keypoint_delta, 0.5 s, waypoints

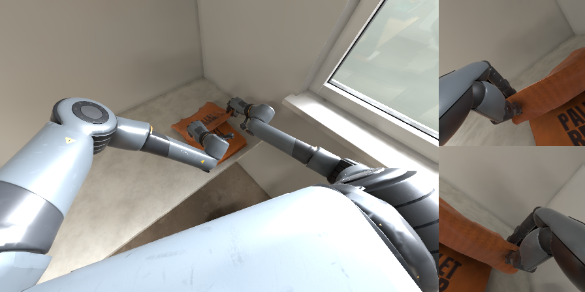R 52 565 565, -32 87 37, -54 -48 69, 2, tips 12 32 123, 24 49 124, 6 52 126, -13 48 121. L -110 567 429, -29 88 36, 56 47 -69, 2, tips 19 -34 124, 24 -53 126, 6 -52 125, -13 -48 121. Base. Head -18 58. Camera 730, 0 85 53, 100 0 0

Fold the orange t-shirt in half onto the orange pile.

R521532474494494510499497503t511541479i498476487m500486492r501494497 L520532475494494508500498502t504459478i498529485m500512493r500500500 B500500500
